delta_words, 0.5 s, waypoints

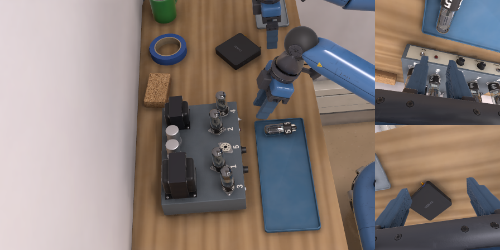R 104 1100 1177, 0 100 0, 2 0 -100, 94. L 59 1106 909, -41 91 -5, 9 -1 -100, 32. Camera 1217, -9 78 62, 99 11 0

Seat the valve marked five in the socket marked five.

R right 0 L right 43 down 30 away 8 tipaway 2 cw 4 tipright 31 close 24
